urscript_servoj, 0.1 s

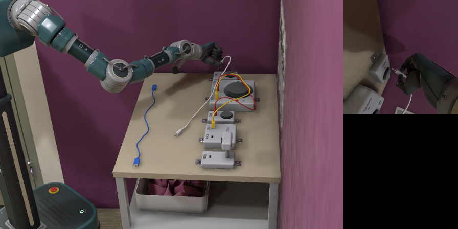R joints 30 44 -24 70 22 -26 -41, 703 -466 876, 53 -68 -51, 79 62 -1, 0, tips 17 36 105, 19 56 107, 6 45 63, -10 43 56, -22 42 51. Torso joints 717. Base. Camera -860 -1865 1981, 56 63 -54, 72 -70 -6
servoj([0.5243, 0.7700, -0.4180, 1.2171, 0.3809, -0.4602, -0.7112])
rq_move(255)
set_thumb([0.017, 0.036, 0.105])
set_index([0.019, 0.056, 0.107])
set_middle([0.006, 0.045, 0.063])
set_ring([-0.010, 0.043, 0.056])
set_little([-0.022, 0.042, 0.051])
set_torso([0.717])
set_base([0.000, 0.000, 0.0000])

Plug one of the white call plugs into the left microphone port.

servoj([0.5092, 0.7528, -0.3974, 1.2048, 0.3260, -0.4279, -0.7051])
set_thumb([0.021, 0.056, 0.093])
set_index([0.023, 0.036, 0.094])
set_ring([-0.011, 0.044, 0.055])
set_little([-0.021, 0.042, 0.051])
set_base([0.000, 0.000, 0.0001])
